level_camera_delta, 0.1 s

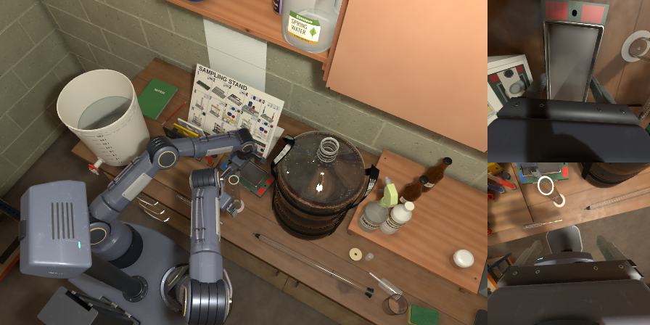R -104 1105 433, 9 99 11, 78 0 -63, 110. L -28 1388 706, 0 100 0, -63 0 -78, 85. Base. Camera 1448, -2 89 46, 100 2 0

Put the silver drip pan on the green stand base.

R500500500 L500507501500500500490 B500500500
